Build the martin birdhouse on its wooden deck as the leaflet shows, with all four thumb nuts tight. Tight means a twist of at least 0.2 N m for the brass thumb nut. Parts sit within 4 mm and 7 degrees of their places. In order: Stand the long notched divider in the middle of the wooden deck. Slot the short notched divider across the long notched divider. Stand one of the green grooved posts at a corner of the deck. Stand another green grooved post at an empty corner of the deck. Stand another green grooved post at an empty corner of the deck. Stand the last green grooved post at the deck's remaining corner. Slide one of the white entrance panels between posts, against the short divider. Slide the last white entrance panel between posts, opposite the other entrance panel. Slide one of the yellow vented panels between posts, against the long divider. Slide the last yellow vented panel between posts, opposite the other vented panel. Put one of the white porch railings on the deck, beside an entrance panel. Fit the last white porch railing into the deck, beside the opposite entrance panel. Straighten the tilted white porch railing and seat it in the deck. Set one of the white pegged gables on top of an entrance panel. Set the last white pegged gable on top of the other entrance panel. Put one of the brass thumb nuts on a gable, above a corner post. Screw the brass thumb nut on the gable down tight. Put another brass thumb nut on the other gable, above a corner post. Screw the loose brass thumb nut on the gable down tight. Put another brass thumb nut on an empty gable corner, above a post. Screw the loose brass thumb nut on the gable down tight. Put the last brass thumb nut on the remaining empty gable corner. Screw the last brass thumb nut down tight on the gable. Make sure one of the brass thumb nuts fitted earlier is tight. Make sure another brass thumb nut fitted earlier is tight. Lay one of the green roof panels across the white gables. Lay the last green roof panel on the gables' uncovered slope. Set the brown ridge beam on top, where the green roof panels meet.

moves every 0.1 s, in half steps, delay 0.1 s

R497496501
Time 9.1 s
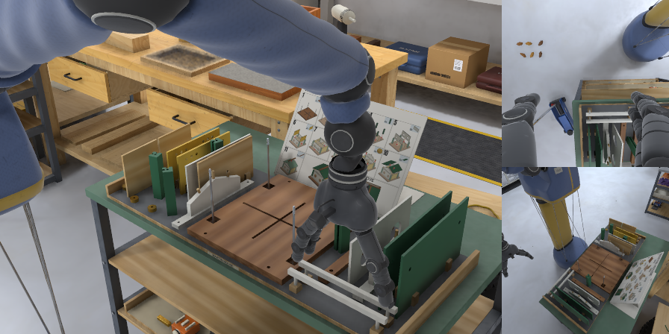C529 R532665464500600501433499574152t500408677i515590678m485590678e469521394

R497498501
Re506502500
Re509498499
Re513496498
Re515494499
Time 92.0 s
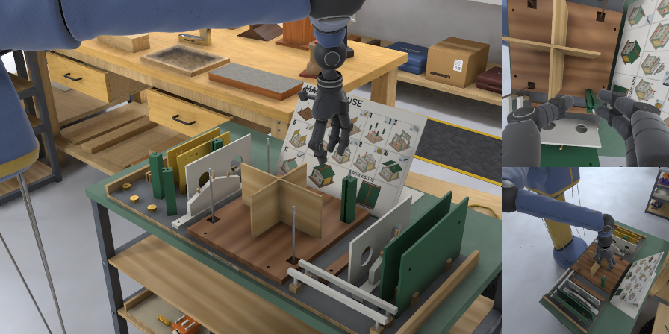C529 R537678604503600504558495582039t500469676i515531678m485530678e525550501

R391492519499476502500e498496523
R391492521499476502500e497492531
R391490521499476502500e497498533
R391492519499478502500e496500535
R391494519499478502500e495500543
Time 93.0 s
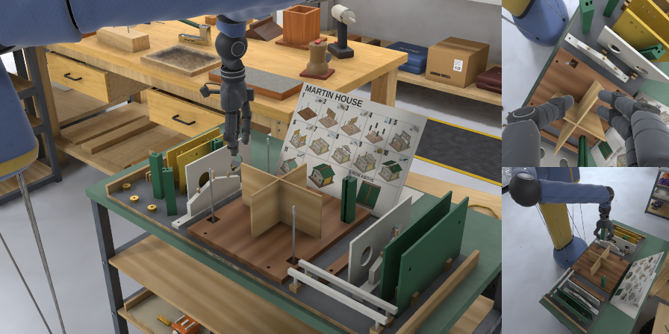C529 R478675614501600503516497599039t500469676i515531678m485530678e522547525

R393508519499476502500
R395520520500478500500
R398534517500478500500
R403540516499478502500e474538573
R408544514499480502500e472536573
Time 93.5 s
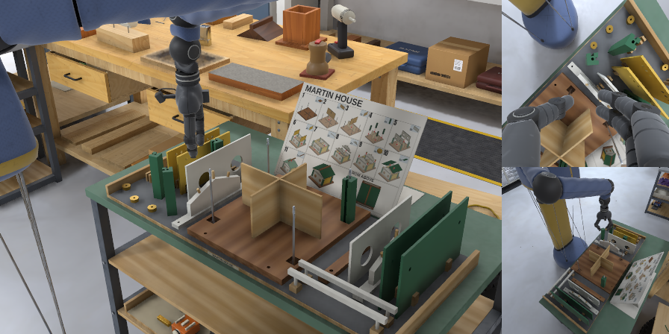C529 R450681620501600503494497600039t500469676i515531678m485530678e515553546

R426542510500486500500
R448536509502490501500
R469530504
R489518502500498500500
R496510501500498500500
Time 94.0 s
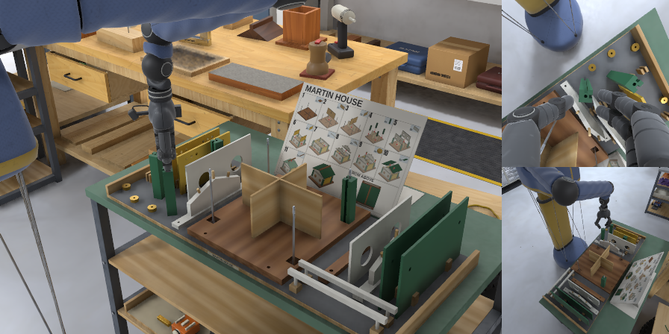C529 R436692622500600502484498599039t500469676i515531678m485530678e511561557

R496504501
R496500499
hold
hold
hold
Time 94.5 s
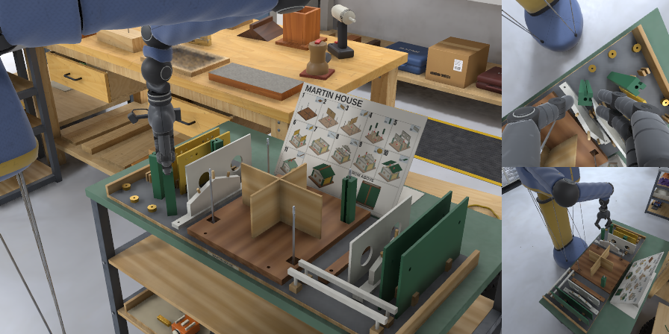C529 R435693622500600503483497599039t500469676i515531678m485530678e511562557

R497508501
R497518501
R498532499
R498542499e498530499
R496548499e498534499
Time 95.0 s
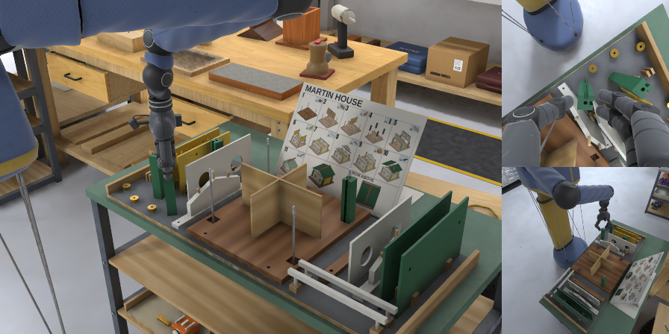C529 R436700622500600502483498599039t500469676i515531678m485530678e510567557

R496546501e498532499
R496548499
R498544499
R498534499
R498522499
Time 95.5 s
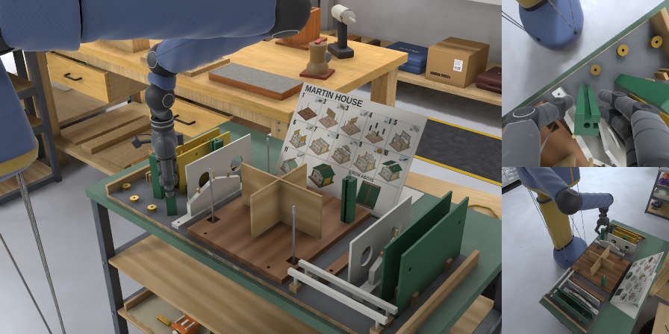C529 R435714622500600502483498599039t500469676i515531678m485530678e509576558

R498510499
hold
hold
Rt500503500i500496500m500496500
Ri500495500
Rt500504500m500496500
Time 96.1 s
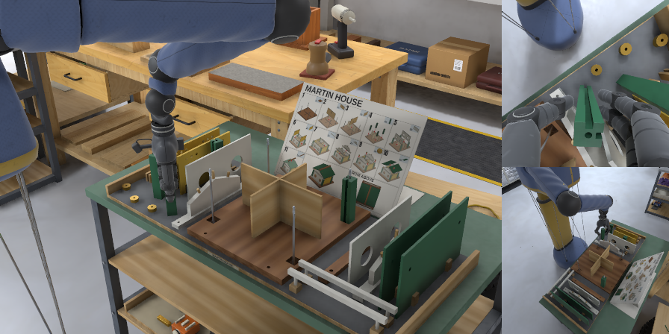C529 R435715622500600503483497599036t500470676i515529678m485529678e509577558

Rt500504500i500495500m500496500
Ri500495500m500496500
Rt500503500i500495500m500496500
Rt500503501i500495500m500496500
Rt500499500i500501500m500496500
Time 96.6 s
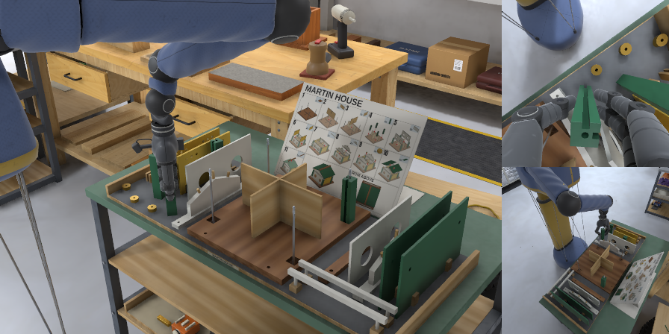C529 R435715622500600503483497599026t500474676i515523678m485523678e509577558

Rt500504499i500496499m500497499
R497498501t500517493i500487495m500488495
Rt500528488i500478492m500480492
Rt500531485i500476490m500477490
Rt500530486i500475490
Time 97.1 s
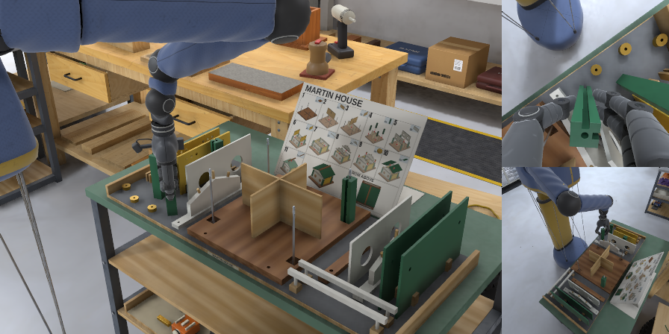C529 R435715622500600503483497599021t500477675i515521678m485521677e509577558

Rm500477491
hold
hold
R498484499
R498468499
R500442500e508458494
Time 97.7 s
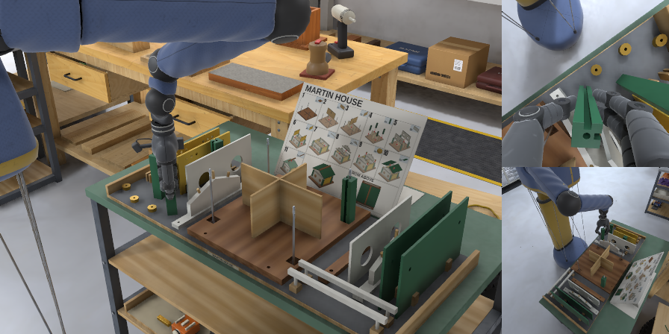C529 R435712622500600503483497599021t500477675i515521678m485521677e509575557

R503420497500502500500e513442488
R513406488500506500500e518434473
R525404477500510500500e525434454
R536406470498512499500
R542410466498514499500
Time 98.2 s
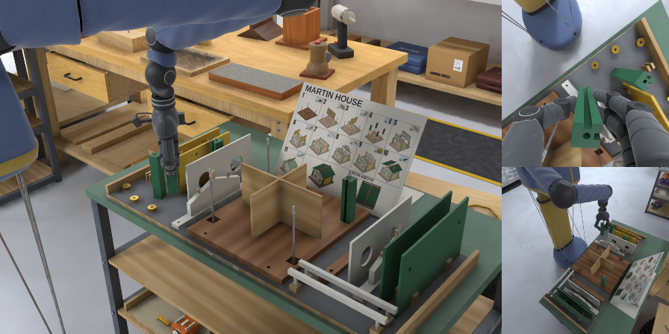C529 R440690618500600504489496599021t500477675i515521678m485521677e515558548

R549416462497516501500e527438423
R553422457497518501500e526442416
R557428454498520499500e523448413
R560432451498520499500e522456404
R565442449498520499500e520464397
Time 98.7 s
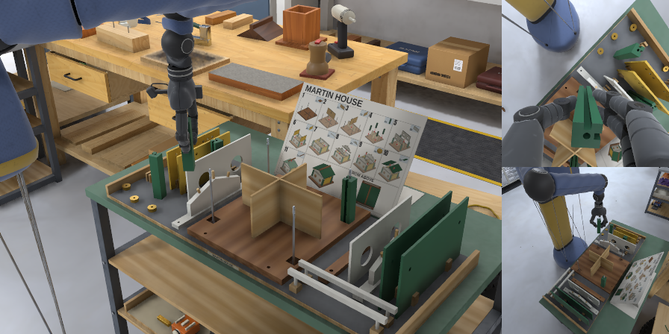C529 R457667605500600503508497600021t500477675i515521678m485521677e521542525

R570454446498522499500e517474393
R574474441498526499500e513490392
R577490438498526499500e508502393
R578502436498526499500e507510392
R580504437498526499500e503510397
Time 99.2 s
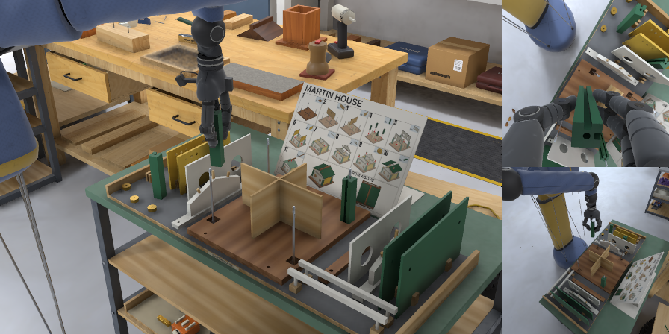C529 R477661590501600503528497596021t500477675i515521678m485521677e524539495

R580504437499526497500e499510396
R578504436501526498500e493514395
R578504436501526498500e489514405
R578502436499526497500e488512409
R577506438498526499500e486514419
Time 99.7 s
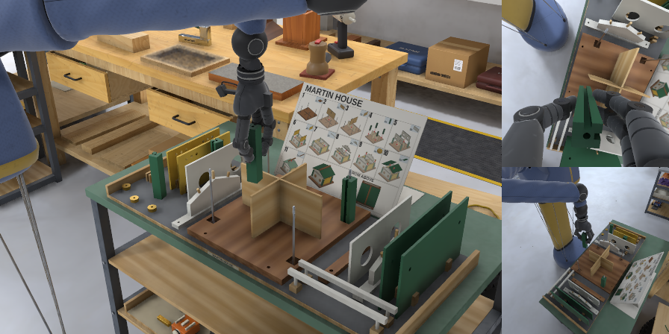C529 R500662572502600503551497586021t500477675i515521678m485521677e522542468

R575508440500526500500e483516422
R562510452501520498500
R542516464499514497500
R521514482499508497500
R506514494
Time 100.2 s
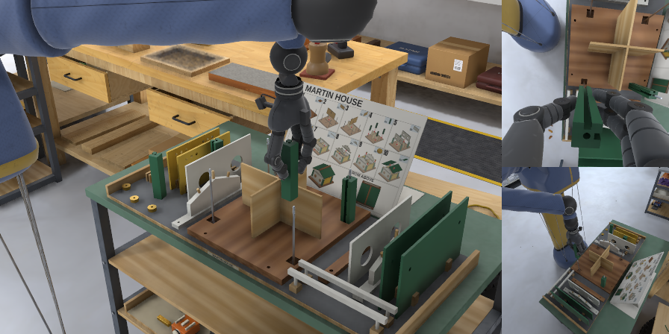C529 R517666559502600502567497574021t500477675i515521678m485521677e519545455

R500508500
R496502499
R496498499
hold
hold
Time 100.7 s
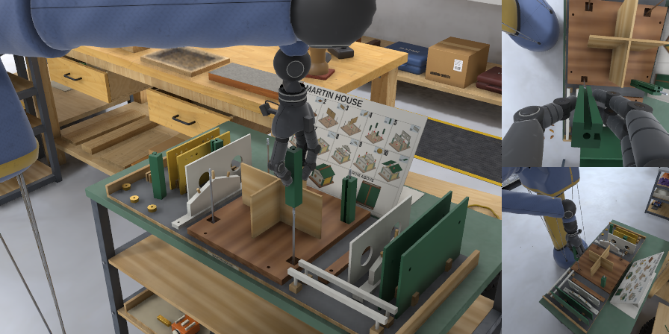C529 R518669558502600502567497574021t500477675i515521678m485521677e519546454

hold
hold
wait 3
R497502501
R497508503
R495512502
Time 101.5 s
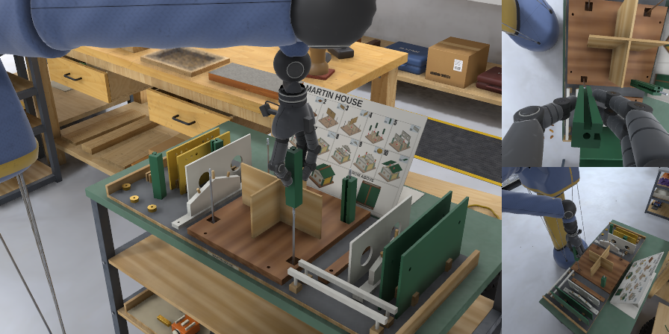C529 R518670559502600502567497574021t500477675i515521678m485521677e520547455

R496512501
R496514501
R497520501
R498532499501498503500e501514503
R498544499501496503500e502516505
